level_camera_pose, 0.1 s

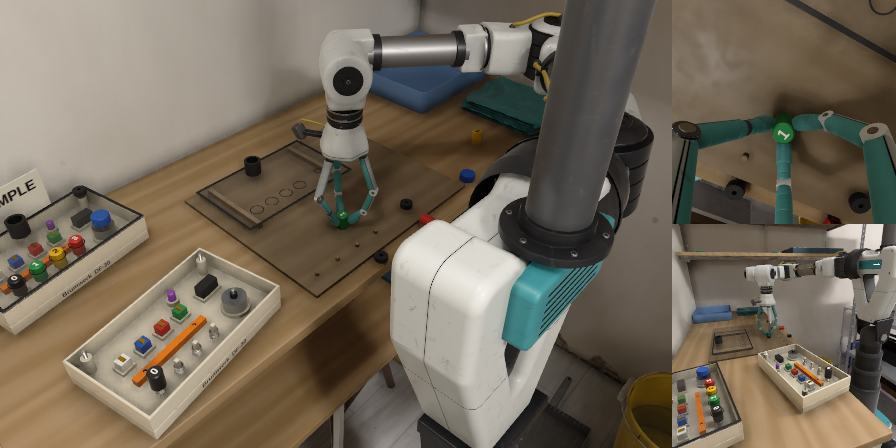R 17 677 837, 0 100 0, 74 0 68, 18, tips 0 -16 199, 13 8 199, -12 7 199. Base. Camera 711, 0 64 77, 100 0 0
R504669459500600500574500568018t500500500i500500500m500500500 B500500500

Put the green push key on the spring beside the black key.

R503665457500600500576500565003t500506498i491495497m508495497
